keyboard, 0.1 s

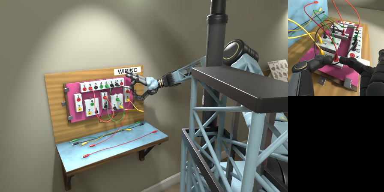R -82 334 1211, -96 27 1, -27 -95 -17, 17, tips 0 -21 158, 30 124 157, 0 19 160, -30 125 157. Base. Camera 1342, 0 29 96, 100 1 0

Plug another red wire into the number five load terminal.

> a5 f2 s3
